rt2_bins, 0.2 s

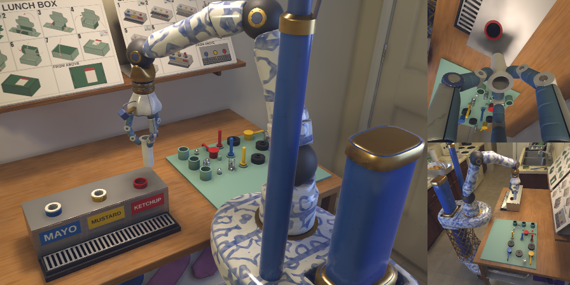R 432 207 227, 1 0 -100, 100 -2 1, 24, tips 0 -18 146, 19 10 146, -18 10 146. Base. Camera -550 630 790, 73 -49 -47, -54 -84 2

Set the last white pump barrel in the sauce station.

0 112 147 129 128 128 128 238 128 128 128 128 129 129 128 128 128 128 128 128
